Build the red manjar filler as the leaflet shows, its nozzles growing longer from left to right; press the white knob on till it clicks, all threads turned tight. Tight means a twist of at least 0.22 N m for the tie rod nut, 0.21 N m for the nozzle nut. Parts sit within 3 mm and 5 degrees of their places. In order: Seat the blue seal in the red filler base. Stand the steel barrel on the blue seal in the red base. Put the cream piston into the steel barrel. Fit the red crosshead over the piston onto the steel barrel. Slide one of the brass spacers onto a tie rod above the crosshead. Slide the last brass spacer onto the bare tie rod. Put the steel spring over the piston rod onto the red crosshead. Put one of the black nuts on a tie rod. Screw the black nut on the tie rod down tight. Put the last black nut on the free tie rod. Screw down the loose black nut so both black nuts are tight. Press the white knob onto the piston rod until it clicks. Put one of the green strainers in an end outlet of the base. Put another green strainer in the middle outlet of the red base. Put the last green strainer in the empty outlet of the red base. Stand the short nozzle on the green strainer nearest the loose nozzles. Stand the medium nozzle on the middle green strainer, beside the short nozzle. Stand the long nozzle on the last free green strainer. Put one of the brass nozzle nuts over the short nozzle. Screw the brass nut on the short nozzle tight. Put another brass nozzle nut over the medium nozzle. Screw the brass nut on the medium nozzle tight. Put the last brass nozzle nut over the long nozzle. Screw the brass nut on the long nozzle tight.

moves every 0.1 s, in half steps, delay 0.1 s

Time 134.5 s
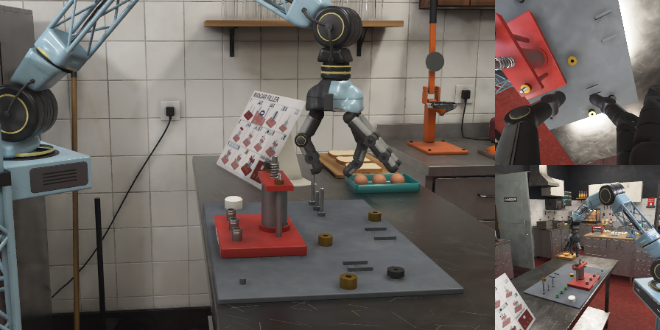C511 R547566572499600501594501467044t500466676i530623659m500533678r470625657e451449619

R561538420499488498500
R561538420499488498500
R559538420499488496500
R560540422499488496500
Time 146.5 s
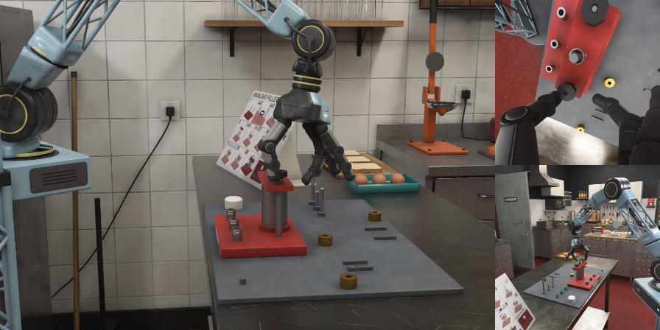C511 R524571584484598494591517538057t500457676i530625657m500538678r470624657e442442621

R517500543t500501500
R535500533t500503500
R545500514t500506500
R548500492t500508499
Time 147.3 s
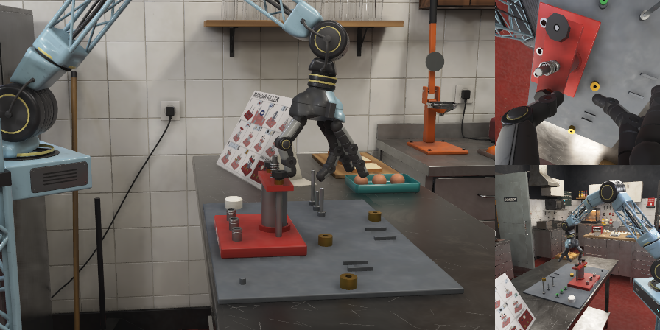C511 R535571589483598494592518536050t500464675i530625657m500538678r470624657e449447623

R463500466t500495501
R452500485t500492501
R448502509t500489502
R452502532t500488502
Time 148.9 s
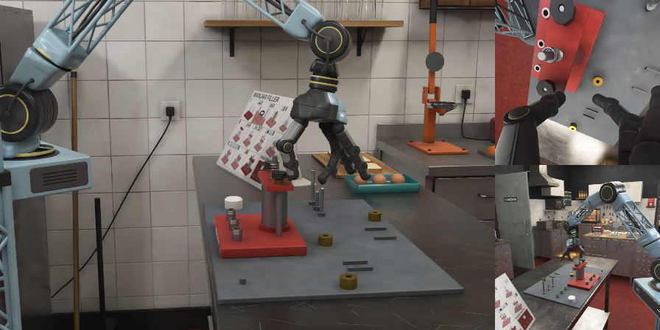C511 R534571585483598494591518537048t500467675i530625657m500538678r470624657e449447621

R449502505t500490502
R453500529t500488502
R466500550t500490502
R487498555
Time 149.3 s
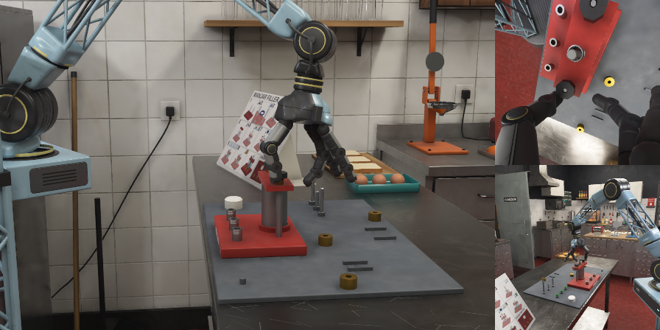C511 R525572583484598494591517538056t500459676i530625657m500538678r470624657e443443620

R510500547
R529500536t500503499
R541500520t500505499
R548500498t500508499
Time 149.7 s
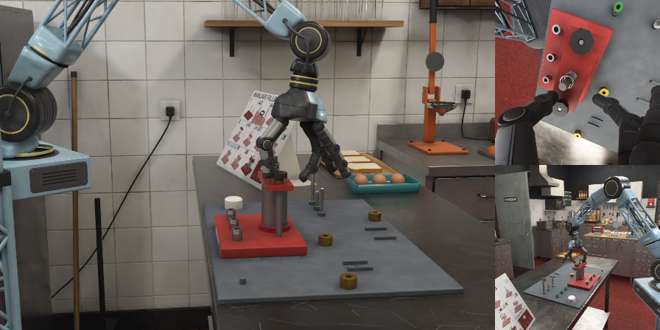C511 R526572593484598493591518537063t500451677i530625657m500538678r470624657e443442624

R547500475t500511499
R539500453t500514498
R519500432t500513498
R497502423t500509498
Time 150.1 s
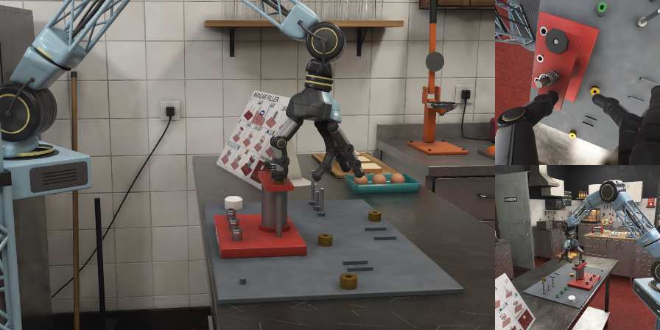C511 R533572594483598494592518534058t500457676i530625657m500538678r470624657e448447624

R469502454t500501500
R455500480t500497501
R453502504t500494502
R448502522t500487503
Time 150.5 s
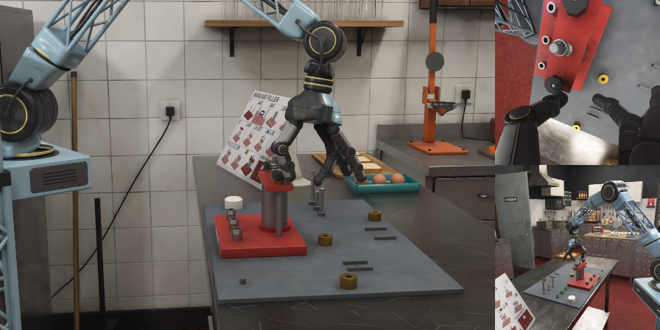C511 R530572582484599494591517537041t500473673i530625657m500538678r470624657e447446620

R446502533501500497500t500479505
R443498539506502492500t500471506
R447496535509504484500t500467507
R445490530511506477500t500462507
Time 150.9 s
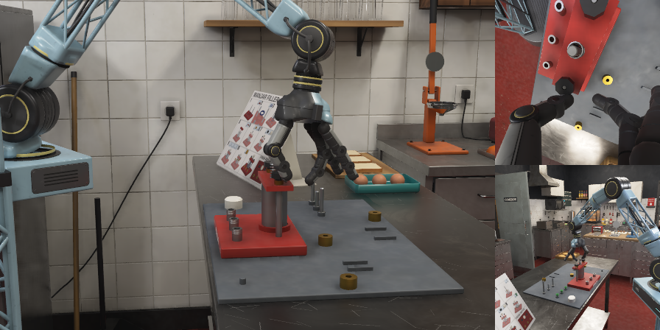C511 R527571581488599494591514539033t500481670i530625657m500538678r470624657e440441620

R447488531508506480500t500460506
R472486518502504487500t500487501
R497500497t500506499
R516514471503504501500t500514499
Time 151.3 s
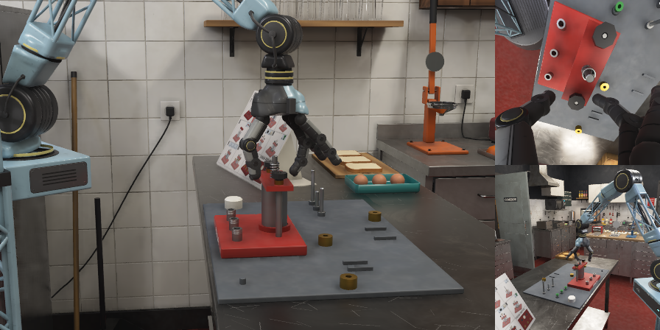C511 R517568588500600499592500539069t500445677i530625657m500538678r470624657e429434619

R509512478t500512499
R492494503
hold
R501500502
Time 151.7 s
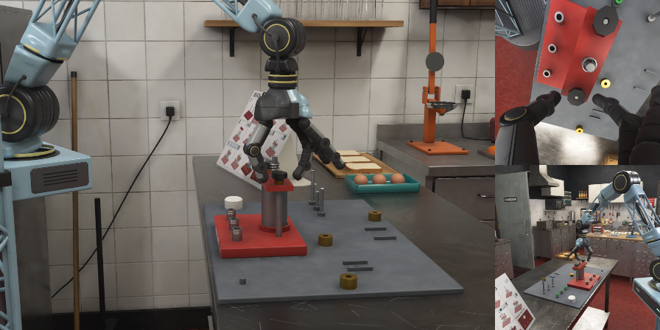C511 R519570584500600500593500537057t500458676i530625657m500538678r470624657e430435618

R505504496500496500500t500502500m500499501
R494492508500484500500t500505500m500496501
R487486513500468500500t500505500
R492494507500454500500t500506500m500495500
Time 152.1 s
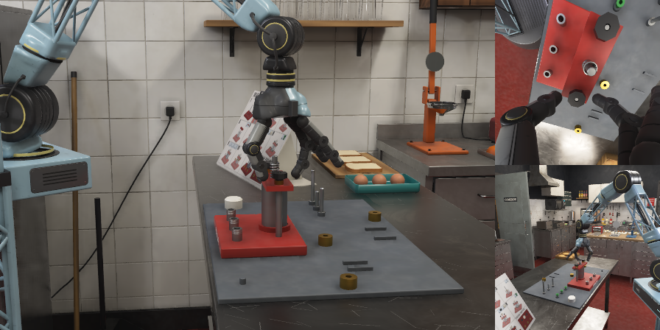C511 R519569585500600500591500542054t500460676i530625657m500537678r470624657e430434618

R497498503500442500500t500506500m500494500
R499498503500438500500t500503499m500495499
R500500500500440500500t500511497i500495504m500483495r500496504
R500500500500462500500t500501500i500500501m500498500r500501500
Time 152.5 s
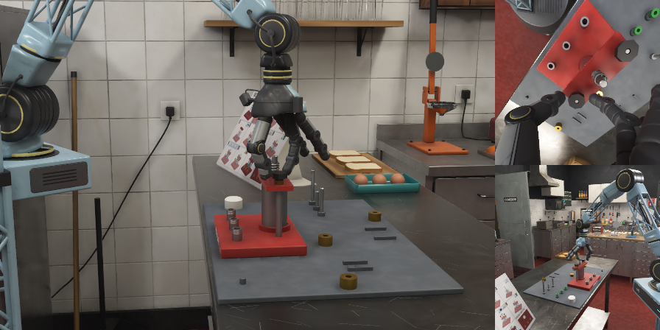C511 R518568586500600500567500574042t500466676i530625657m500531678r470624657e427433616

Rt500507499i500497503m500491498r500497503
Rt500498501i500502498m500507502r500501498
hold
Ri500502498r500503497
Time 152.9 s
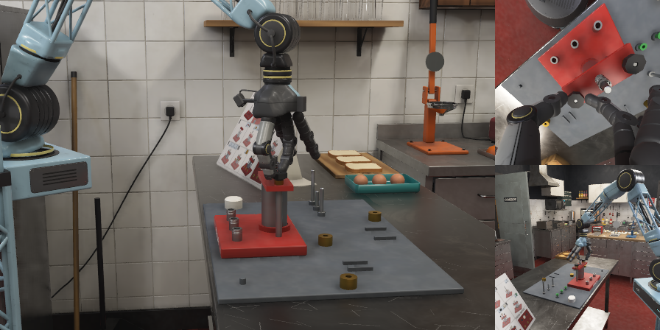C511 R518568586500600500554500584029t500470675i530623659m500523677r470622660e427433614

R503504497500500500500r500505496
R506506494500498500500
R506506492500496500500
R504506494500496500500r500501499
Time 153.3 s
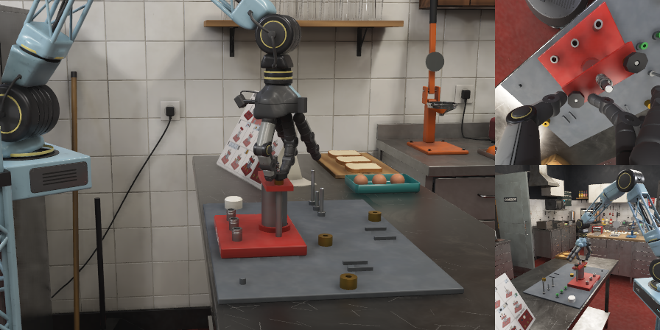C511 R518569585500600500554500584037t500469676i530625657m500529678r470624658e428434614

hold
hold
hold
hold
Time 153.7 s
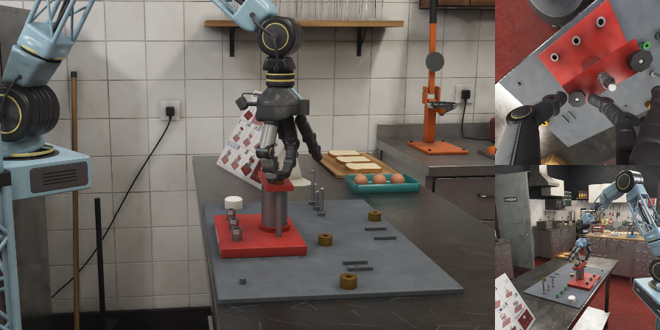C511 R519570584500600500552500585037t500469676i530625657m500529678r470625657e428434613

Rt500503500m500497500
Rt500505500m500496500
Rm500496500
Rt500505500m500496500
Rt500499500m500496500
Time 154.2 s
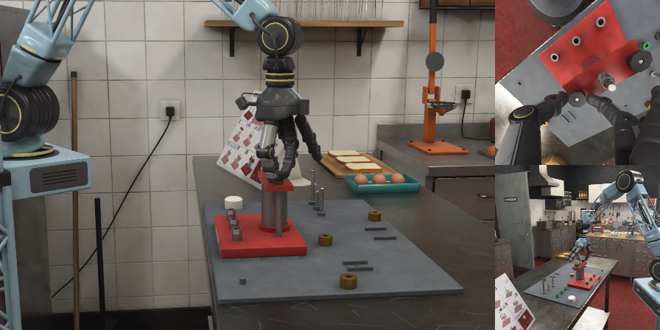C511 R519570584500600500552500585030t500472676i530625657m500525678r470625657e428434613

Rt500499500m500496500
Rt500504499i500499501m500495499r500499501
Rt500514496i500494505m500484494r500496504
Rt500521492i500493506m500473488r500493506
Rt500522492i500492506m500471487r500492507
R500498500500506500500t500522492i500492506m500470487r500490508
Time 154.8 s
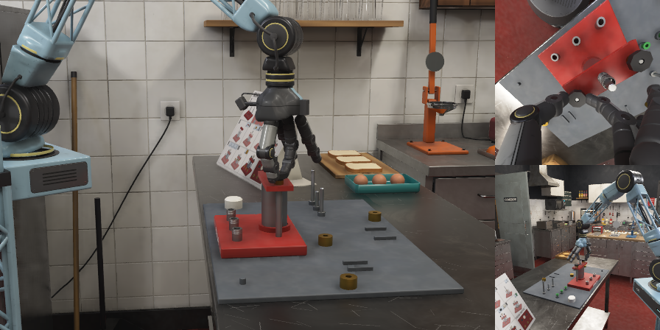C511 R519570584500600500552500585025t500474675i530620661m500523677r470619662e428434613

R500498500500516500500i500492506r500493505
R500498500500532500500t500521492i500492505r500494504
R501498502500548500500i500492505r500496503
R503498501500556500500i500492505r500495503
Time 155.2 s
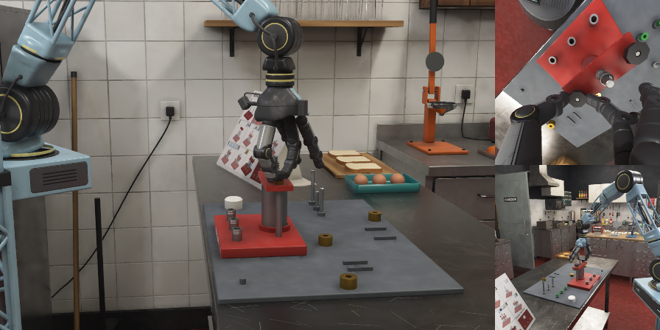C511 R519570584500600500565500576025t500475675i530610668m500523677r470610669e429434614

R503498501500558500500i500492505r500495503
R501498502500560500500i500492505r500498501
R501498502500562500500i500491504r500497502
R501498502500560500500
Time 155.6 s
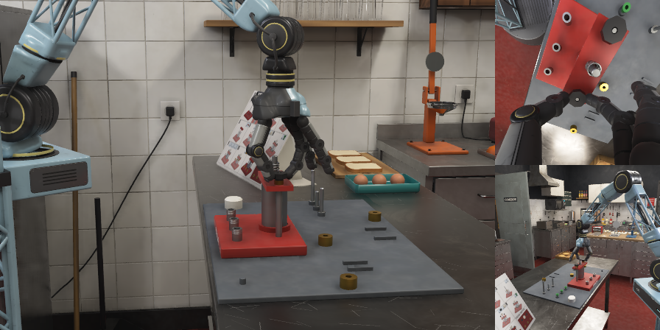C511 R519570584500600500591500542025t500474675i530601673m500523677r470606671e430435617

R501498502500560500500
R501498502500560500500i500498501r500499500
R503500501500562500500
R503500501500562500500
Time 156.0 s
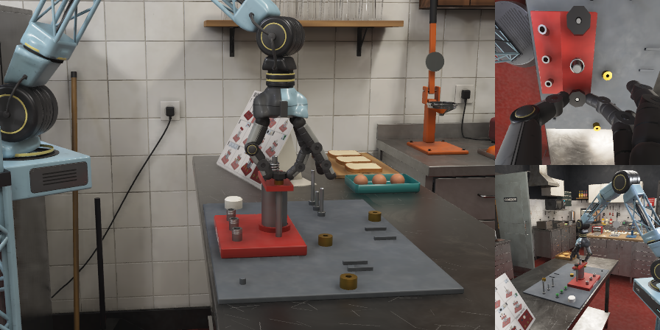C511 R519570584500600500600500501026t500474676i530595676m500523678r470603673e431435621

R502500499500562500500r500497501
R500500494498550501500r500496502
Rr500495502
Rr500495502
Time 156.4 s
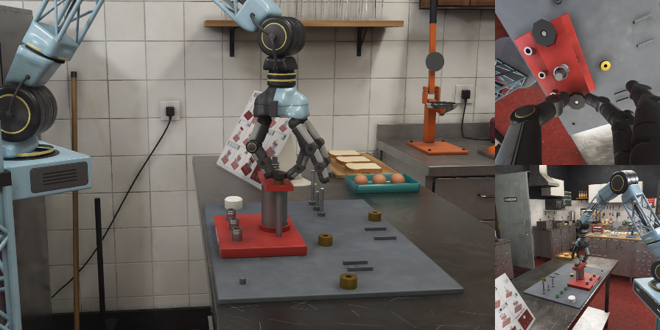C511 R520570585500600500594500465025t500474676i530595676m500522678r470600674e432435625

R497500491500504500500
Rr500497501
hold
hold
Rt500511497m500484495
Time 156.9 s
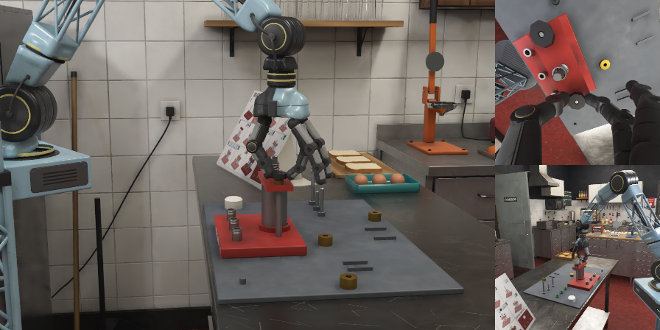C511 R520570585500600500593500464025t500474676i530594676m500522678r470595676e433435625

Rt500501500m500499500r500501500
R497498492t500499500m500501500
hold
Rt500500499m500500499
R500502500t500500499m500501499
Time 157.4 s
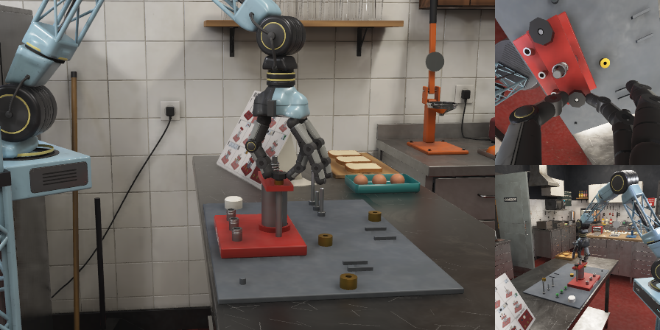C511 R519569584500600500593500463029t500472676i530594676m500524678r470596676e432435625

R500500500500498500500t500497500m500504500
R500500500t500496500
hold
Rt500498500i500507497m500502500r500507496
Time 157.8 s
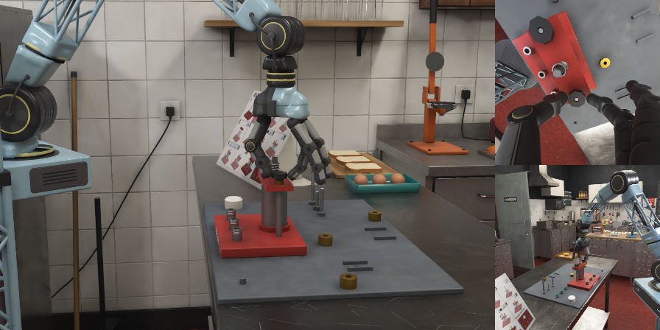C511 R519570584500600500593500464035t500469676i530594676m500527678r470596676e432435625

Rt500500499i500516491r500517490
Rt500501500i500517491r500519489
R500492500i500516490r500519487
R500480500i500514490r500513491
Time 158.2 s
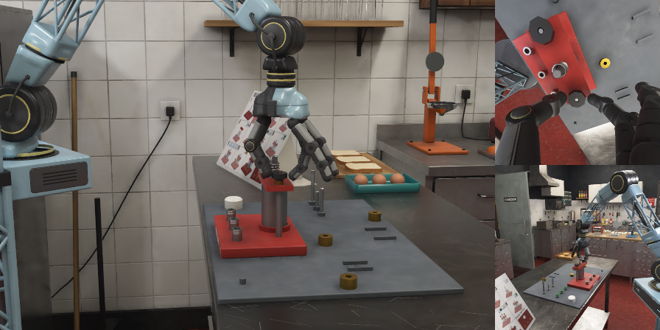C511 R519569584500600500593500464037t500468675i530610668m500529678r470612667e433435625

R498462507500496500500i500512491r500509493
R495444523500490500500i500509493r500505496
R494444551500478500500i500505496r500502498
R490466582500462500500
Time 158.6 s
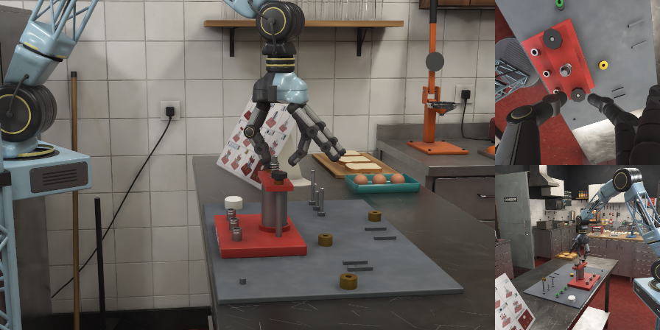C511 R519560587500600500595500469037t500469676i530624658m500529678r470623658e428433626

R488490601498452501500r500501499
R488502606498450501500
R490520588500460500500
R494548557503474501500
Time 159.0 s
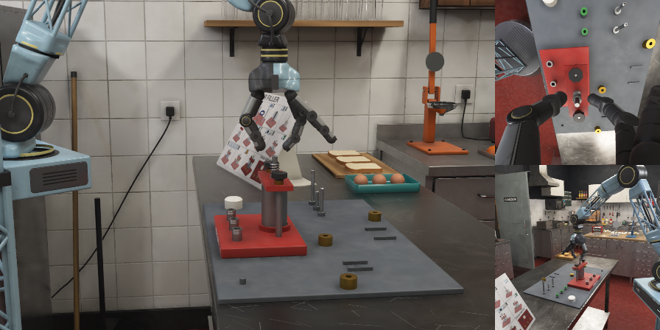C511 R517558608500600499600500502037t500469676i530624658m500529678r470624657e421429630

R497560528503486501500
R499550509t500499500
R498528501
hold
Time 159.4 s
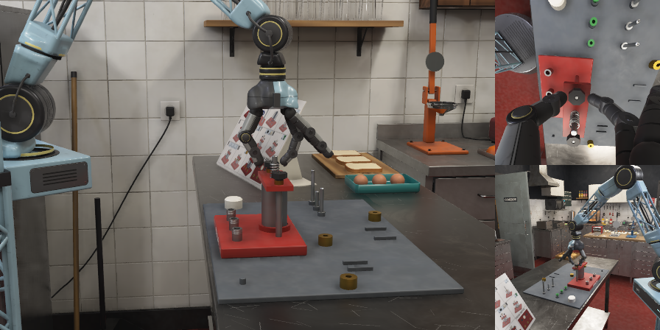C511 R516569614500600500599500512037t500469676i530624657m500529678r470624657e424431632

R501502502
R500498500
hold
R499500498
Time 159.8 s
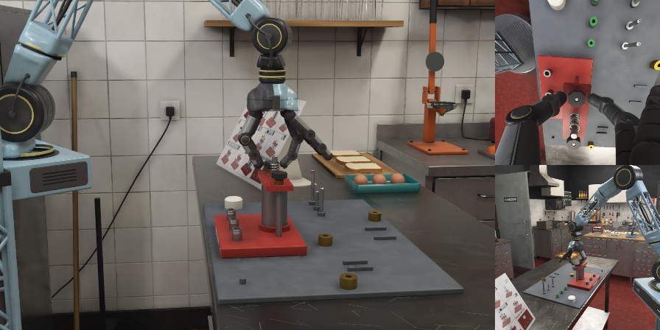C511 R516570614500600500599500511037t500468676i530624657m500529678r470624657e425431632

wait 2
Rt500502500m500499500
Rt500505500m500496500
hold
Rt500505500m500496500
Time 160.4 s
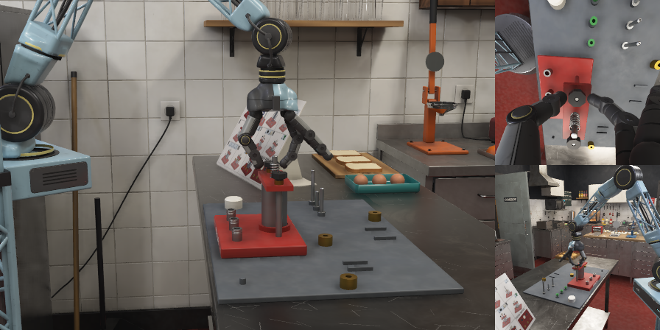C511 R516570613500600500599500511035t500469676i530624657m500528678r470624657e425431632

Rt500500501m500496500
Rt500499500m500496500
Rt500501500m500499500
Rt500510497i500499501m500489496r500497503
Rt500518494i500495504m500478491r500493506
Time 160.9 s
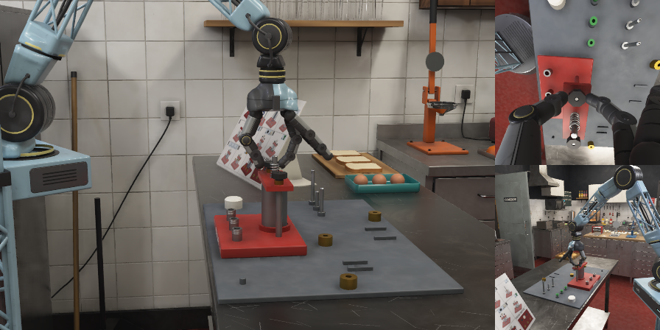C511 R516570613500600500599500511029t500471676i530624657m500524678r470624657e425431632

Rt500523491i500491507m500470486r500493506
R500498500500502500500t500521492i500492507m500471487r500492506
R500498500500512500500t500521492i500492506m500470487r500492506
R500498500500522500500i500492506r500492506
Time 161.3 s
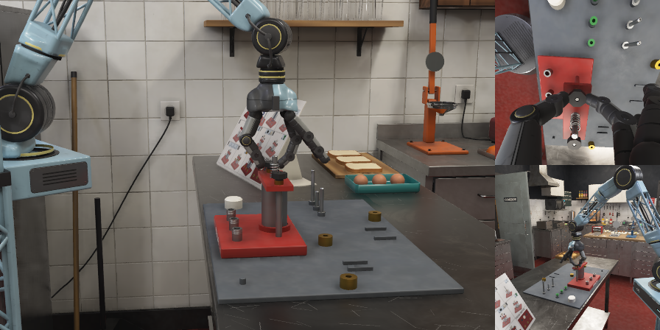C511 R516570613500600500600500510025t500474675i530616664m500522677r470616664e425431632

R502498499500530500500i500492505r500492505
R502498499500534500500i500492505r500492505
R500498500500534500500i500493504r500492505
R501498502500532500500i500492504r500492505
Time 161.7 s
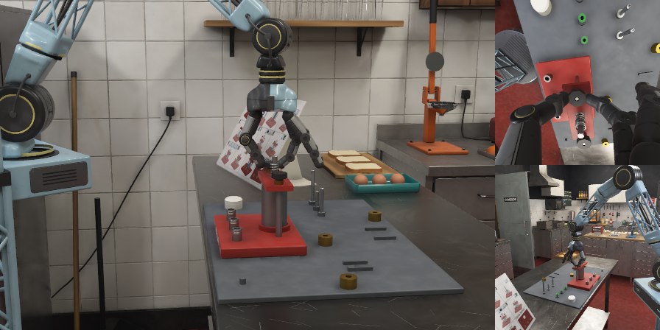C511 R516570613500600500599500489026t500474676i530607671m500523677r470607670e425431633

R500498500500522500500
Ri500494503
Ri500494503
hold
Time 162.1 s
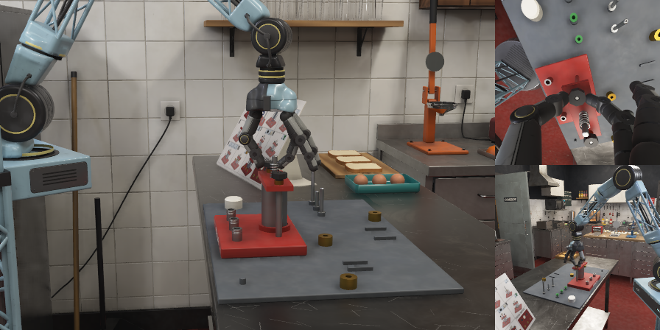C511 R516570613500600500598500478026t500474676i530599674m500523677r470600675e425431634

R501500504
hold
Rt500516494m500476491
Rt500506499m500492498
R501498504t500499500i500501500m500500501
Rm500501500
Rt500500499
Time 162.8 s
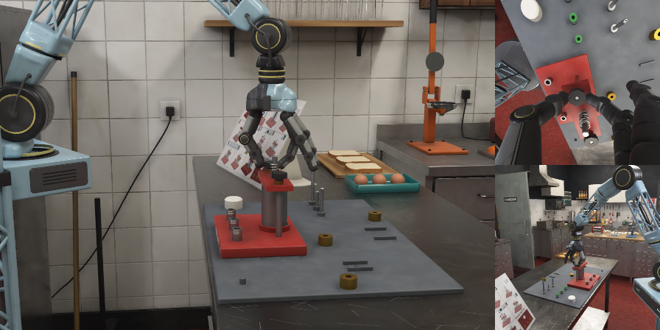C511 R516570613500600500597500477029t500472676i530596676m500524678r470600675e425431634

Rt500500499m500501499
Rt500498499i500499500m500502499
R500500500t500494500i500509495m500507500r500508495
Rt500490500i500516491m500510500r500514491
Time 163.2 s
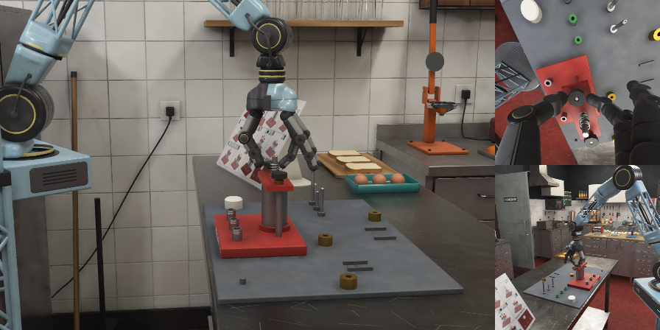C511 R516570613500600500597500477033t500470676i530596676m500526677r470600675e425431634

Rt500488500i500518489m500512500r500519487
Rt500490500i500516489m500511500
Ri500513490r500512491
Ri500510492r500507494
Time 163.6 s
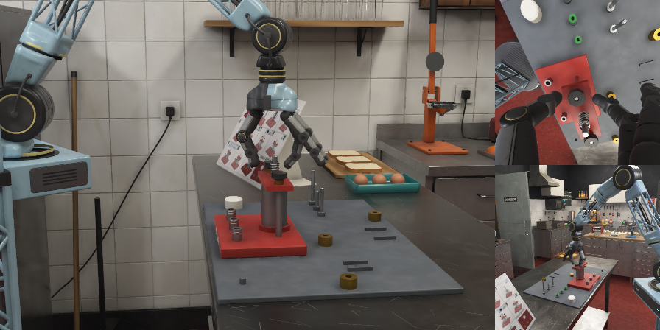C511 R516570613500600500597500477057t500459676i530616664m500539678r470618662e425431634

Rr500505496
Ri500503497
Ri500502498
R500498500
R500488500
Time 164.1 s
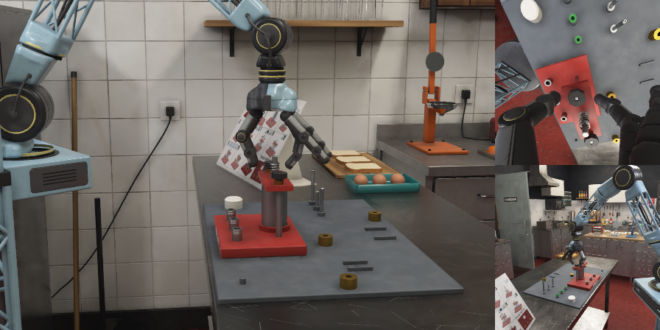C511 R516570613500600500597500477061t500457676i530624657m500541678r470625657e425431634

R499478503
R491476518500492500500
R483482537500482500500
R472504560498470501500
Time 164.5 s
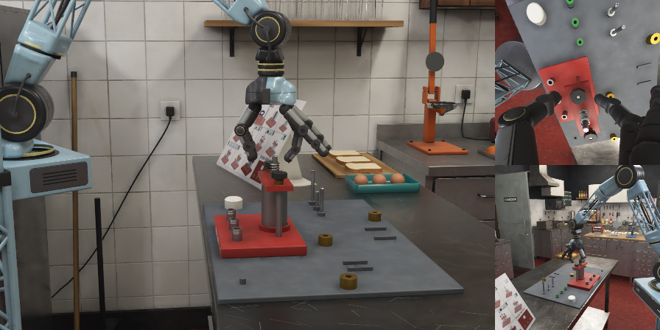C511 R515566616500600500598500481061t500457676i530624657m500541678r470624657e423430634

R465528576500462500500
R461542583500458500500
R461544583500458500500
R461542583500458500500
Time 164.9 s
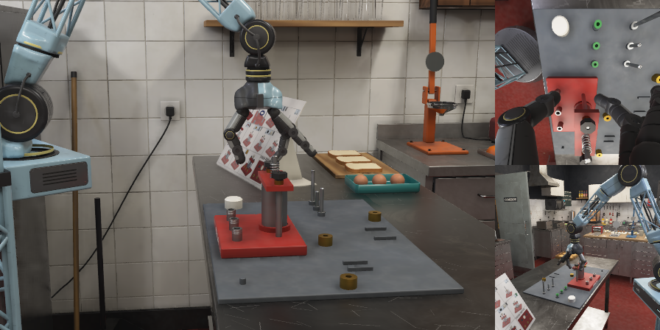C511 R508571632500600500600500509061t500457676i530624657m500541678r470624657e419428637

R462542585500458500500
R461542583500458500500
R461542583501458502500
R461542583503458501500
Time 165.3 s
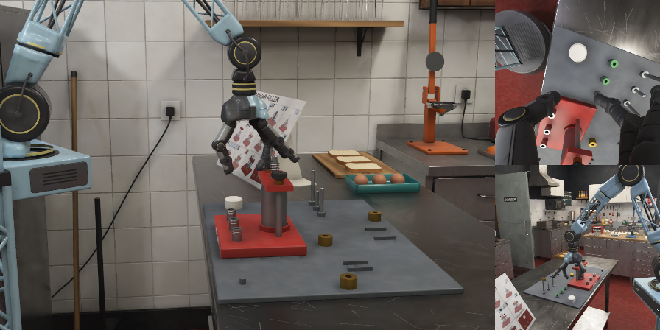C511 R499581650500600499592500539061t500457676i530624657m500541678r470624657e418429641

R464544580502460499500e515508514
R472552558500470500500
R485560535500482500500
R493552517
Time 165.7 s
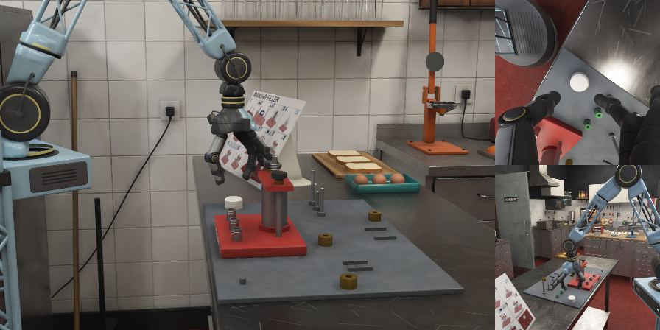C511 R493591664500600499579501561061t500457676i530624657m500541678r470624657e422431645

R498532505502498499500
R499514498
hold
hold
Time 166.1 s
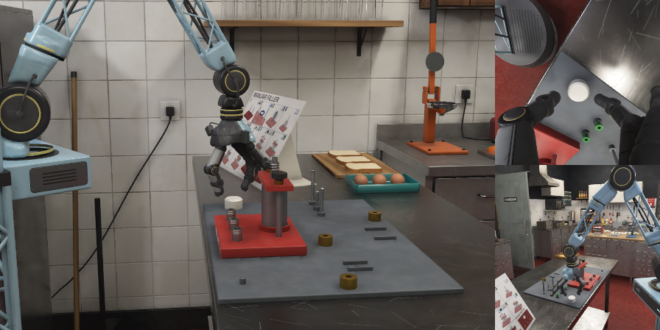C511 R492597665500600500578500563061t500457676i530624657m500541678r470624657e427434647

hold
R502510499
R504522499
R504534499
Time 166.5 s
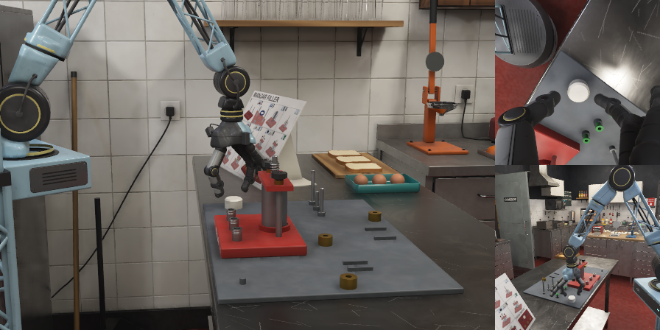C511 R492599665500600500578500563061t500457676i530624657m500541678r470624657e428434647

R504540499
R502534499
R502520499
hold
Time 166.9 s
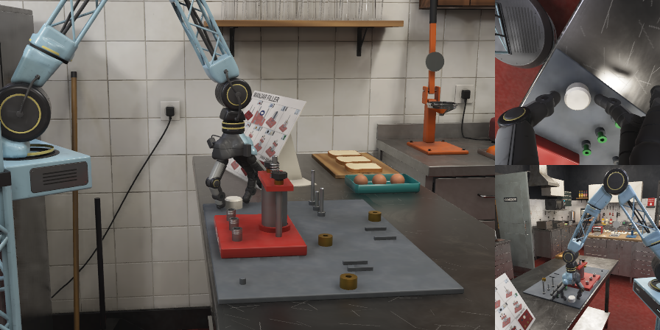C511 R493606665500600500578500563061t500457676i530624657m500541678r470624657e434438649

hold
R500500500
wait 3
Rt500503500m500497500
Rt500505500m500496500
Rm500496500
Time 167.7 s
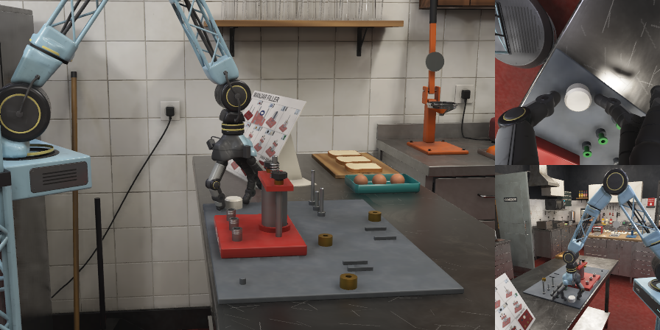C511 R493607665500600500578500563060t500457676i530624657m500541678r470624657e435438649

Rt500505500m500496500
Rt500505500m500496500
Rt500505500m500496500
Rt500505500m500496500
